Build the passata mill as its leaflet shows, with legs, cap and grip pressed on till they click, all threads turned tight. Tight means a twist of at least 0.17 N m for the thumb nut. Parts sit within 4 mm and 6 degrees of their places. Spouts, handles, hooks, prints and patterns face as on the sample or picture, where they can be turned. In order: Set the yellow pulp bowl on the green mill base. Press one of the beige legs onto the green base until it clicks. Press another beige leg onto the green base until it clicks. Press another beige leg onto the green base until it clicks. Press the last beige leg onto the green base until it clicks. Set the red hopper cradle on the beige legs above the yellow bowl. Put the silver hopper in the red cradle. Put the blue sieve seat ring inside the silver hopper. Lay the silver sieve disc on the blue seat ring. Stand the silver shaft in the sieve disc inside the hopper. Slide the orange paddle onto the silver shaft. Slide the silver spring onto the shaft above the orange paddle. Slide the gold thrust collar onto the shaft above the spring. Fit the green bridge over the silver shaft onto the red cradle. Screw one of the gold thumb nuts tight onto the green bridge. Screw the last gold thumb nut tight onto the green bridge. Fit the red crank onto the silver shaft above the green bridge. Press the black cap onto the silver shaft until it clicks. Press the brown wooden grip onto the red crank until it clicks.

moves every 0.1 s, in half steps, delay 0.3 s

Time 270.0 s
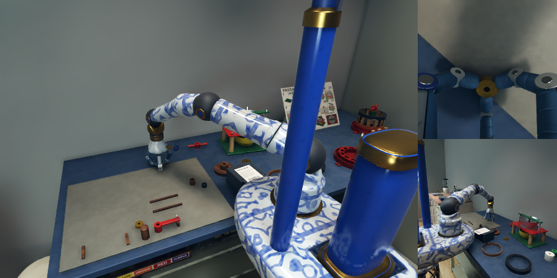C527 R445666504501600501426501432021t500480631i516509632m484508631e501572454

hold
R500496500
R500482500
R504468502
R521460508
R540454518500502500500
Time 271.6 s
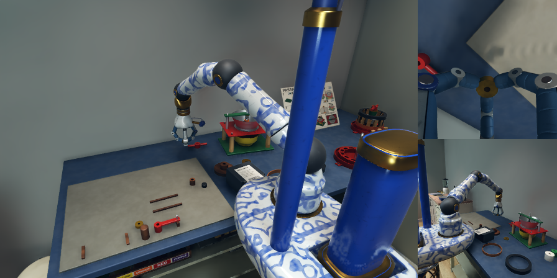C527 R477641519500600501421501439021t500480631i516509632m485508631e518545456

R585456541499506497500
R587456541501506498500
R587456540500506500500
R588458540500506500500i485490489
R587460541501508498500e530496515
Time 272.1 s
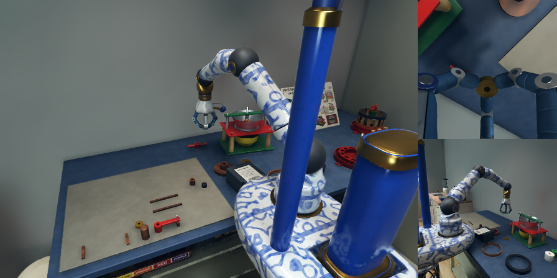C527 R501628530500600500417500444021t500480631i516509632m485508631e530537460

R587460541500508500500e529500517
R588462542500506500500
R591464542500506500500
R589466541500506500500
R588468542501506498500
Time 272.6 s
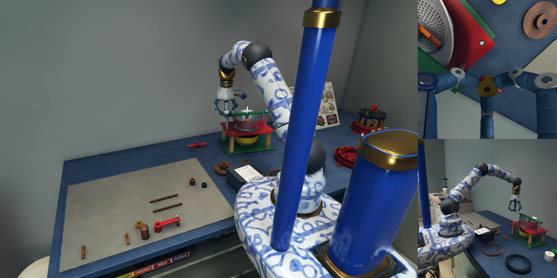C527 R525616541500600500414500449021t500480631i516509632m485508631e541534464

R590470543501506498500
R590474543500506500500
R593480542500508500500
R593488542500508500500
R587500541500506500500
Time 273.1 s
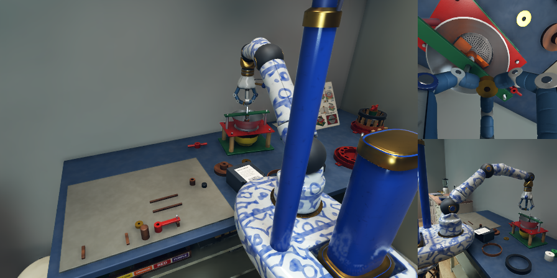C527 R550607553500600500411500455021t500480631i516509632m485508631e552538472

R578514537500504500500
R551524523500504500500
R528524512
R509514505m513495493
R502504501
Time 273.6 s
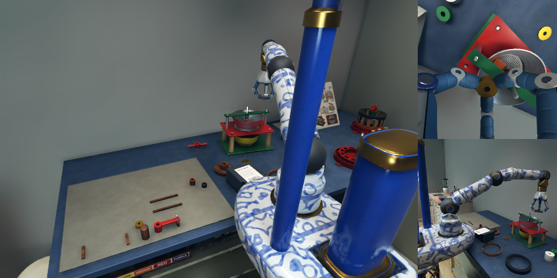C527 R574605565500600500408500460021t500480631i516509632m485508631e567551484

hold
hold
R497514501501500498500
R497530501500500496500
R497536501500500496500
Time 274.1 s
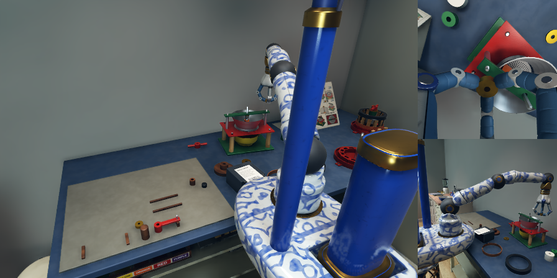C527 R578609566500600500408500461021t500480632i516509632m485508631e569553486

R499538502500502496500
R500528500
R500518500
R500512500e490504502
R501512498
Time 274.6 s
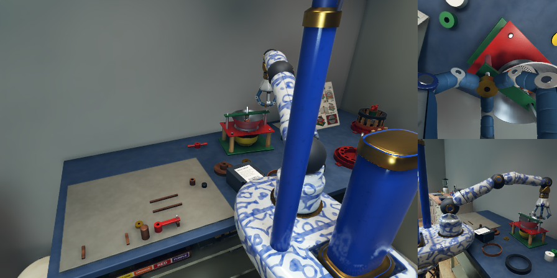C527 R578617567503600500408502462021t500480631i517508632m485508631e567554486

R500508500
hold
hold
R499502502500530500500
R499504502502562501500
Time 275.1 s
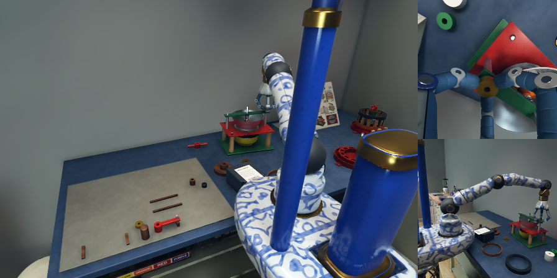C527 R578620566503600500408503462021t500480631i517508632m485508632e565554486

R499504502502584501500
R499502502502596501500
R500502500502602501500
R500504500502604501500
R500504500502604501500
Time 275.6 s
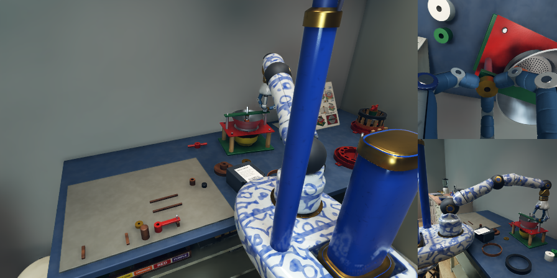C527 R578620567503600500400503501021t500480631i517508632m485509631e564555486

R500504500502602501500
R500504500502602501500e486508502
R500504500503602499500
R500504500503604499500t500510494i485492489m512493492
R500504500504604502500
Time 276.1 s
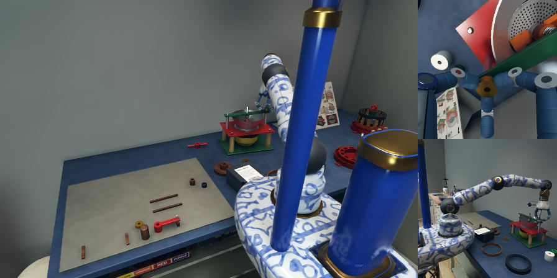C527 R578620567502600499445502584021t500480631i517508632m485509632e563556487

R500504500502604501500
R500504500502604501500
R500504500502602501500
R500504500502604501500
R500504500502604501500e486510502
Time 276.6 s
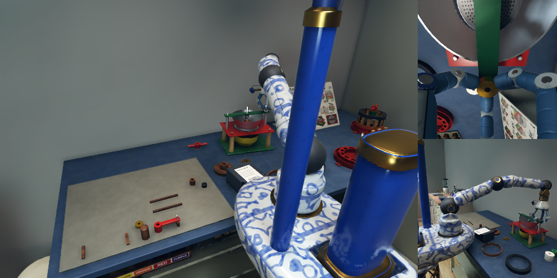C527 R578620566502600500539500592021t500481631i516509631m485508632e560558487

R501504498502602501500
R501504498500604500500
R501504498500604500500
R498504499501602498500
R498504499500602500500
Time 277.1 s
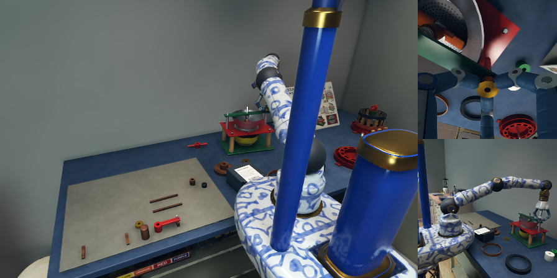C527 R578620566501600500596499528021t500481631i516509631m485508632e557559487

R498504499500604500500
R498504499500604500500e487512503
R498504499500604500500
R498504499500600500500
R498504499500590500500
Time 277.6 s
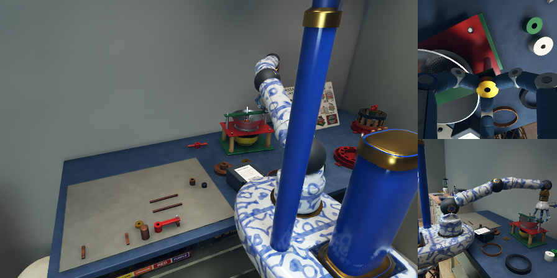C527 R578620566501600500570500429021t500480631i516509631m485508632e556561488

R498504499499574502500
R498504499499544502500
R498504499498514499500
hold
hold
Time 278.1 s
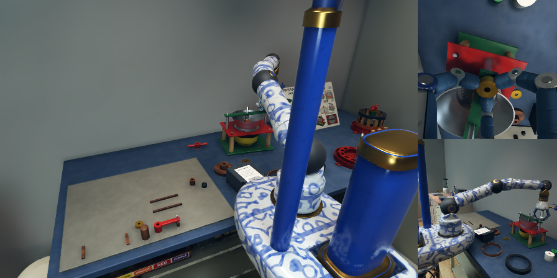C527 R578620566500600501490501401021t500480631i516508631m485508632e554562488

R498504499499498502500t500507496i489493493m510495494
R498504499499496502500t500503499i496497498m504498498
Rt500499500i500500501m500500501
R498504499498492499500t500499500i501501500m499501500
R498504499498466499500t500498500i501501500m499501500
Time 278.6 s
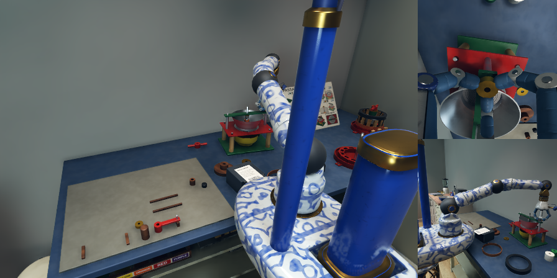C527 R578620566500600501484501401021t500480631i516508631m485508632e554562488

R498504499500438500500t500498500i502501500m498502500
R500502500500416500500t500494501i504502500m494504500e499498497
R502500501500402500500t500496501i505503500m494504500
R502498501500398500500i505503500
R503498499502398501500i503502500
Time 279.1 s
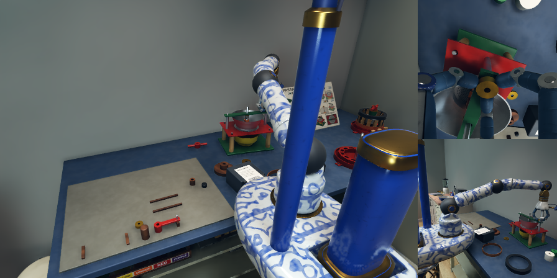C527 R578621566500600500510500401026t500478631i518510632m483509632e555562488

R503498499502398501500i501501500
R502498501500398500500
R502498501501396498500e502498501
R502498501501396498500
R500500500500398500500
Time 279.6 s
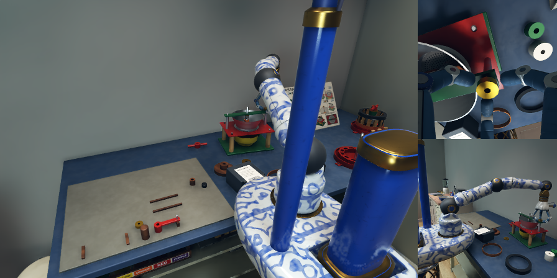C527 R578621566500600500588500452037t500474632i524513632m477513632e556560488

R502500501500398500500
R502500501500398500500
R499498502500396500500
R499498502500396500500
R500500500500398500500
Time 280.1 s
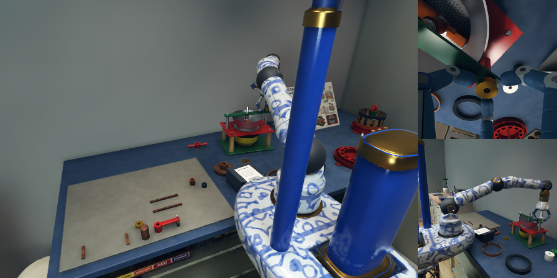C527 R579621566500600500588500547038t500474632i524513632m477513632e558558487

R498500499500398500500
R499498502500398500500e505500498
R499498502500396500500
R498500499500396500500
R498498499500398500500
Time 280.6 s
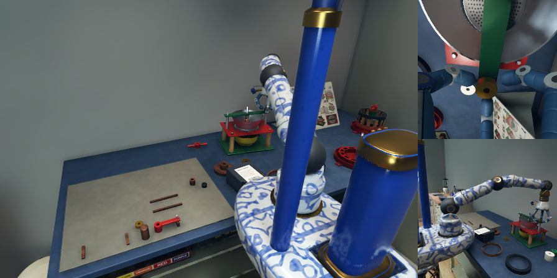C527 R578621567500600500509500600038t500474632i524513632m477513632e561556487

R500498500501398498500
R500500500501398498500
R498500499500398500500
R500498500500398500500
R500498500500398500500e504498497
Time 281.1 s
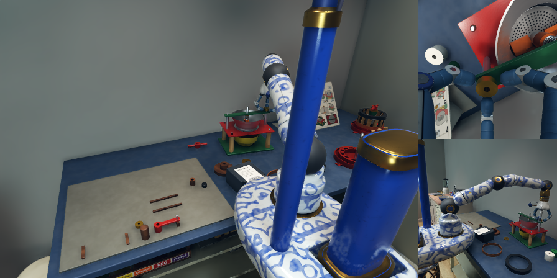C527 R578620567500600500421500561038t500474632i524513632m477513632e564555487

R499500497500396500500
R499500497500398500500
R501498498500398500500
R501498498501398498500
R500500500503410499500
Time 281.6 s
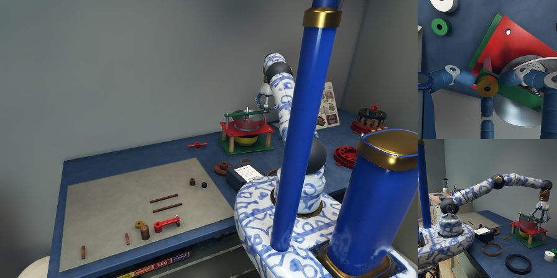C527 R578620567500600500405500468038t500474632i524513632m477513632e566554486

R501500498500428500500
R500500500500458500500
hold
hold
R501498498500502500500t500503501i498499501m502499501
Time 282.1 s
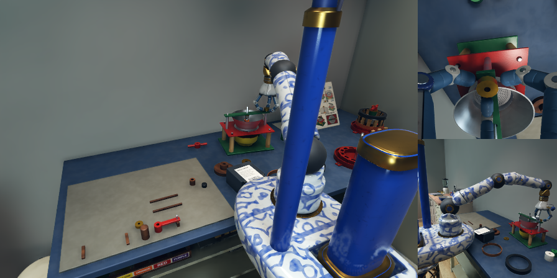C527 R578620566500600500465500406038t500474632i524513632m477513632e569552485

R500498500500504500500t500505501i496498501m504498501
R500500500500504500500m504498500
R500500500500508500500t500504500i495497500m505498500
R500500500500534500500t500503500i495497500m505498500
R500500500500562500500t500498500i495497500m505498500
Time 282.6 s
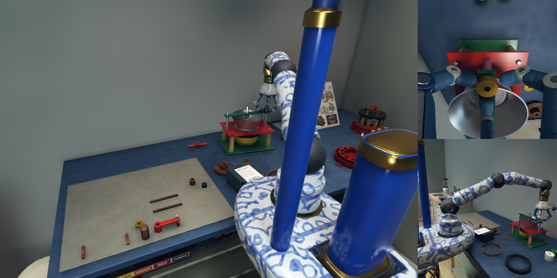C527 R578620566500600500469500405034t500476633i522513633m478512633e569552485

R499500502499582502500i500500499m505497500
R499500502499596502500t500501499i497499498m502498499e485508504
R499500502500602500500t500506497i492496495m506496495
R500500500500602500500t500510495i487493492m510494492
R502500501500602500500t500510494i487493491m511493491
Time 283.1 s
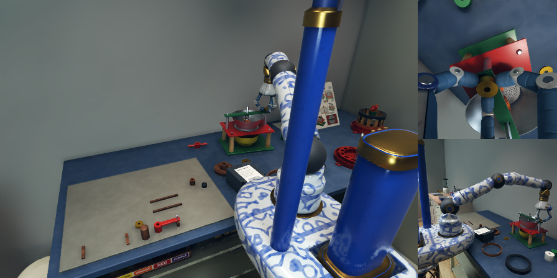C527 R578620566500600500432500427026t500478633i518510634m484510633e568553486

R502500501499602502500t500509495i488493492
R502498501499604502500
R502498501500604500500i489493493m510493493
R501498498500602500500
R501498498499602502500e487510503
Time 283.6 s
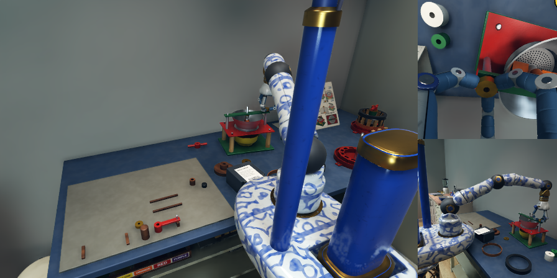C527 R578621567500600501401500516021t500480632i516509632m486509631e565554486

R501498498499604502500
R500500500500604500500
R501500498500602500500
R501498498500602500500
R501498498499604502500
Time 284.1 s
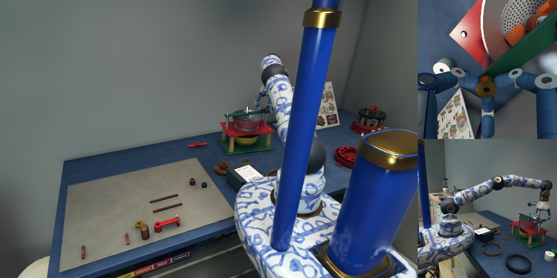C527 R578621567500600500460500592021t500480632i515509632m486509632e562556487

R501500498499602502500
R501500498500602500500
R498500499500604500500
R498500499500602500500e486510502
R498500499500602500500
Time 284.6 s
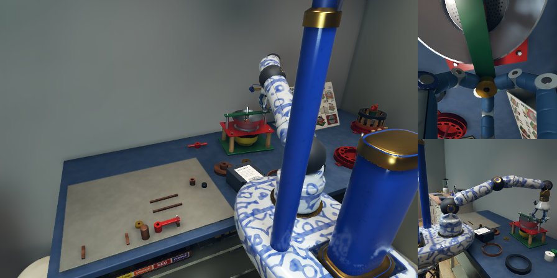C527 R579621566500600500555500584021t500480632i515510632m486509632e560558487

R498500499500602500500
R498500499500604500500
R496500498500604500500
R496500498500604500500
R498500499500602500500e487512504
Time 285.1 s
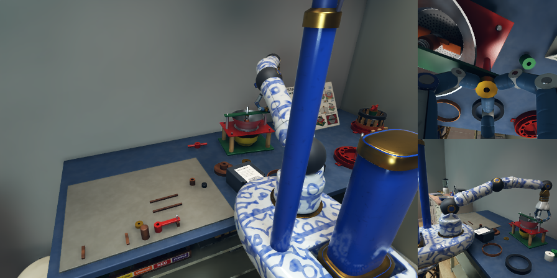C527 R579621566500600500600500500021t500480632i515510632m486509632e557559487

R497500501500602500500
R497500501500604500500
R497500501499602502500
R497500501499588502500
R497500501498572499500t500508495i489492492m509493494
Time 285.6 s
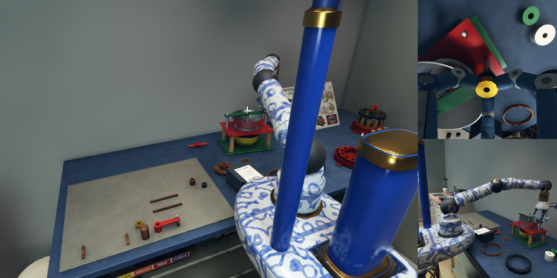C527 R578621566500600501555500416021t500481632i515510632m486509632e555561488

R498500499498542499500
hold
hold
Rt500506497i493495496m506496497
R498500499500496500500t500502499i497498499m502499499
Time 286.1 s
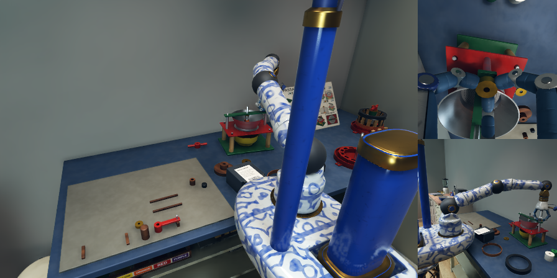C527 R578621566500600500484500401021t500480632i516509632m486509632e554563488

Rt500499500i500501500m499500500
R499500502500492500500t500499500i501501500m499501500
R500500500500466500500t500498500i501501500m498501500
R500500500500438500500t500498500i502500500
R500500500500418500500t500494501i505502500m494503500e499500497
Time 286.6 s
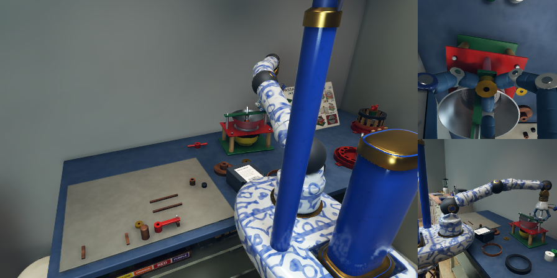C527 R578620566500600500485500401023t500479632i516510632m485509632e554563488

R503500499500404500500t500495500i506502500m494503500
R503500499500398500500t500497500i506502499
R503498499502396501500i503501500
R502498501502398501500i501501500m498501500
R502500501501398498500
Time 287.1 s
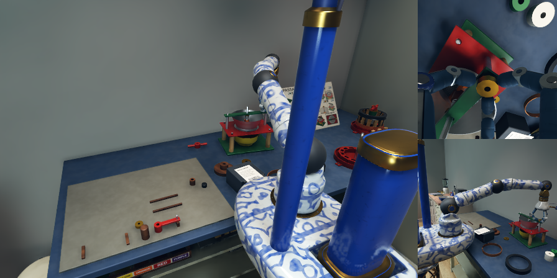C527 R578621566500600500546500411033t500474633i521512632m480512632e555562488

R502500501501396498500i499500500
R500498500500398500500e507496499
R500498500500398500500
R502498501500398500500
R502498501500396500500
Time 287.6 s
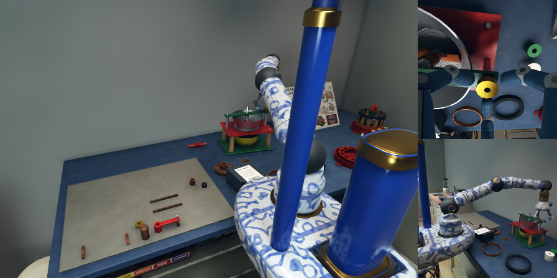C527 R578621566500600500599500490038t500473632i524514632m477514632e557559487

R499500502500396500500
R499500502500398500500e506500501
R500500500500396500500
R500500500500398500500
R499498502500398500500
